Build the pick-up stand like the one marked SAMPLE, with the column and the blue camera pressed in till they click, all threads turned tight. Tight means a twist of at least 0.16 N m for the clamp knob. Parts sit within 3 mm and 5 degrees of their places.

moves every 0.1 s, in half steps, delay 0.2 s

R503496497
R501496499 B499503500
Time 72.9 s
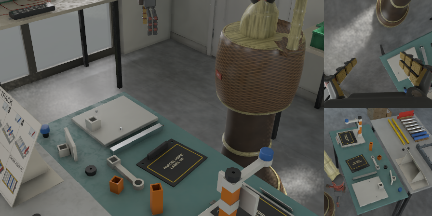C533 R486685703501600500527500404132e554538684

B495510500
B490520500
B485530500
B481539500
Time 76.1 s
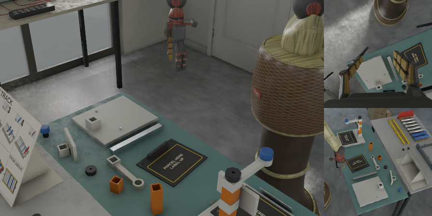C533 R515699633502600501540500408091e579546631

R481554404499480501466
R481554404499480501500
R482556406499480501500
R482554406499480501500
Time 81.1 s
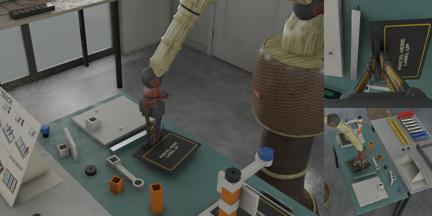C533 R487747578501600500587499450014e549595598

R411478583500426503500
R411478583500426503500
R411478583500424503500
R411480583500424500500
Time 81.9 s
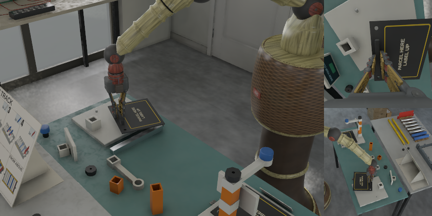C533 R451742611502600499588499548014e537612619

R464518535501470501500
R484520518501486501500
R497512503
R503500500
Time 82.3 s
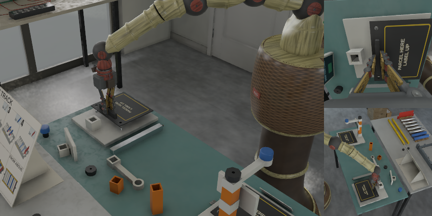C533 R441746620501600499574500567014e534625624

hold
hold
hold
hold
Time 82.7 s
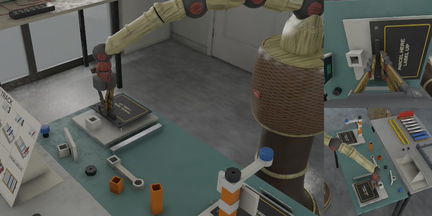C533 R441746620501600500574500567014e534626624

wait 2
R506494497
R507494496
R507494496
hold
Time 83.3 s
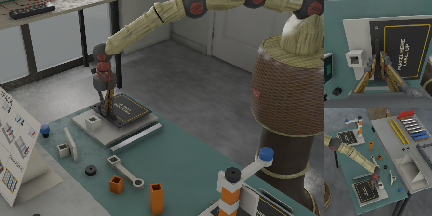C533 R441747620501600500574500567014e534625624

R504492499
hold
hold
R507498499501500499500
R507504499503500497500
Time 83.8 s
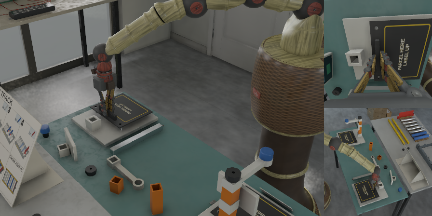C533 R442746620501600500574500567014e534625624

R506508497
R506510497
R504508499
R506508500
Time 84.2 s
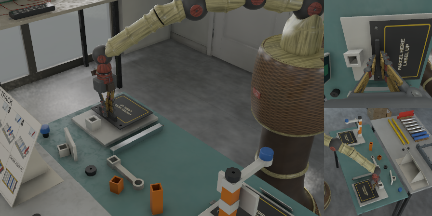C533 R442749619502600501574498567014e534628623

R506510500
R504510499
R503504500
hold
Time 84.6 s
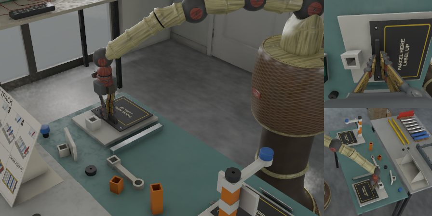C533 R442752619502600500574498567014e534631624

R506494500501500501500
hold
hold
hold
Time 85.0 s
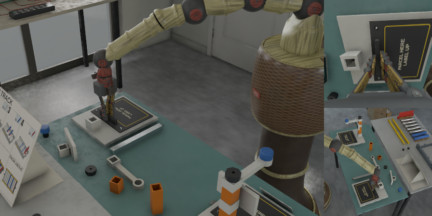C533 R442752619501600501574499567014e534631623

R504496499500500500518
hold
hold
hold
hold
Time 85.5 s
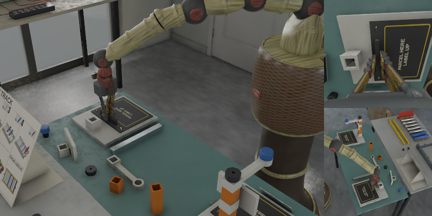C533 R442753619501600501574499567016e534631623

hold
R504492499
R504478499
R504460499
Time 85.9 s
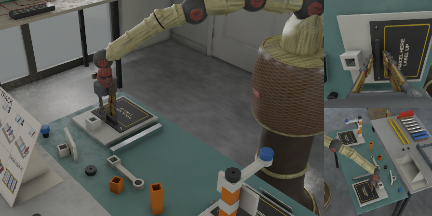C533 R442753619501600501574499567032e534631623

R510444496500502500500
R519438488500506500527
R538450471497526503500
R555468456496548504500
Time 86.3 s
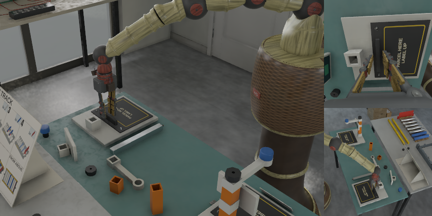C533 R443745619501600501575499567032e534621623

R566484451493568504500
R563488454491576505500
R560490453488580505500
R560494453487580504500
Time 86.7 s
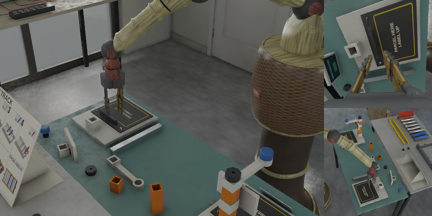C533 R453740610497600498593503537047e539604619

R560496453487580501500
R562498455486578499500
R562502455484578501500
R559506458483578499500
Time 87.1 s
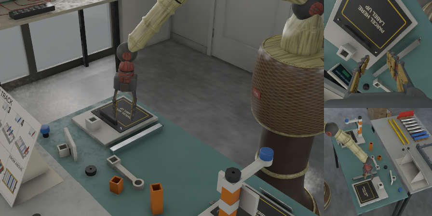C533 R464739601492599493598507482059e544594615

R553512460485570498500
R543518470485558498500
R529524479490538498500
R518524490494522500500
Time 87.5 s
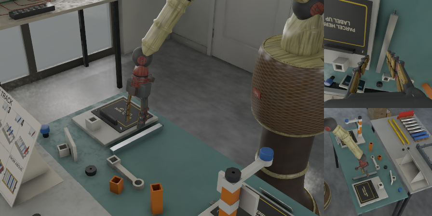C533 R475741592486598488576503435059e548589611

R507514496497508500500
hold
hold
hold
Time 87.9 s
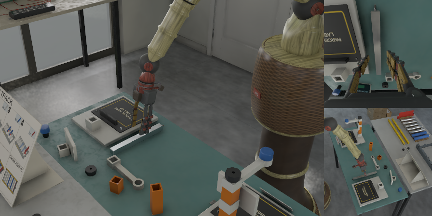C533 R478746590485598487566500425059e548591610

hold
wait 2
R501498501
R500498503
R498498504
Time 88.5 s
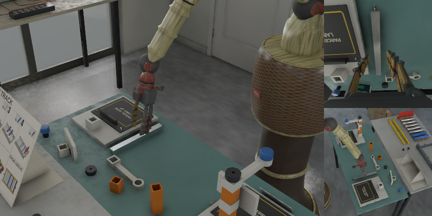C533 R478746590485598487566500425059e548591610

hold
hold
hold
R500510500
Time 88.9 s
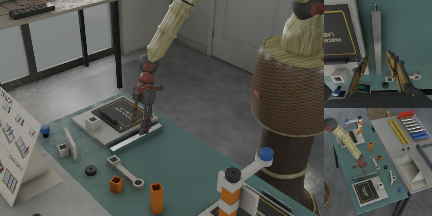C533 R478746590485598487566500425059e548592611

R500526500
R500542500
R499548501499500501480
R500542503
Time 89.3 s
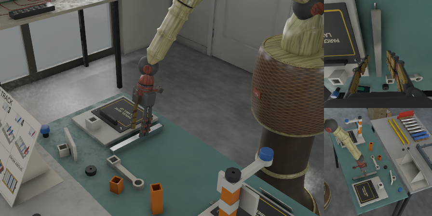C533 R477751590485598487566500425059e546596610

R503532503499500501460
R501512501499500501460
R504504502500500500460
R501496501500500500460
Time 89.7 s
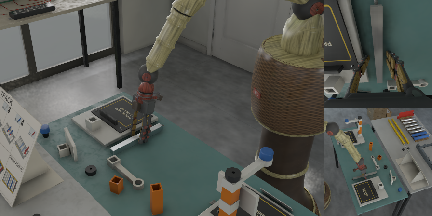C533 R477758590485598486566499425051e545602610

R501498501500500500460
R501498501500500500466
hold
hold
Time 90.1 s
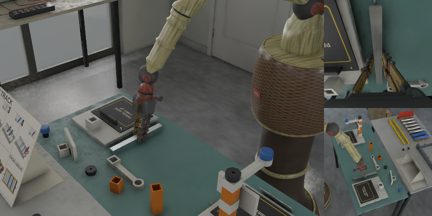C533 R477758590485598486566499425025e545603610

hold
hold
R501494501
R501480501
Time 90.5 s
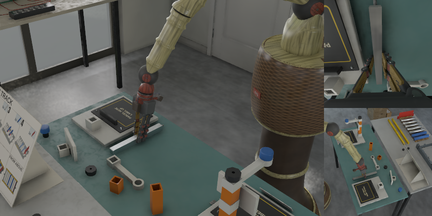C533 R477758590485598486566499425024e545603610

R501460501501498501500
R497426503507492507500
R496404504516484512500
R488406505523476517500
R484428503530470518500
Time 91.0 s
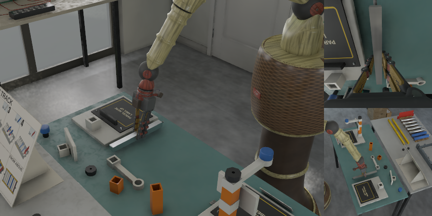C533 R477750590483598488569504428024e548592609

R481446503533468519500
R474444504540464520500
R470440508546462521500
R463436512553458522500
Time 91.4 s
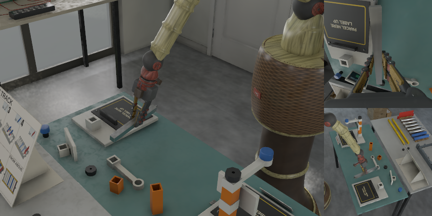C533 R473736591472596503580526446024e554584604

R455438516558458520500
R447440516564458517500
R441444516567460515500
R437450517569462510500
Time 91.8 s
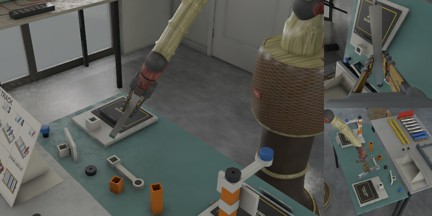C533 R465724594456586527586549485024e560585598

R435454518570464506500
R434458519573468504500
R434460519575472502500
R432464521577478498500
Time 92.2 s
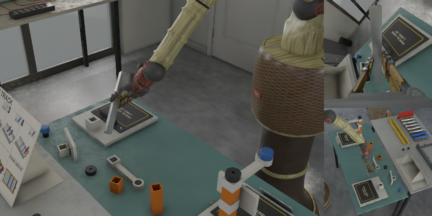C533 R453715597443565549582548531024e558594591

R431466519577480495500
R434474519570486494500
R441482518561490493500
R454494518544494495500
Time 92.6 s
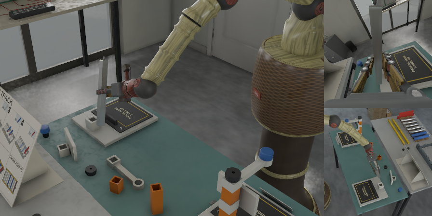C533 R439709600436538567576520562024e551611586

R470510511527496497500
R485512508
Re505558506
Re508540503
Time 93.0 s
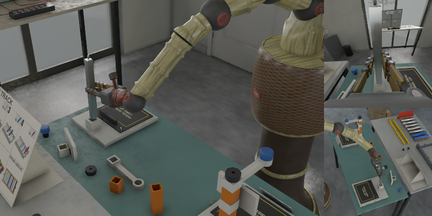C533 R430710603435522573574500567024e548625585

Re507538502
Re506536500
R501498501501500501500
hold
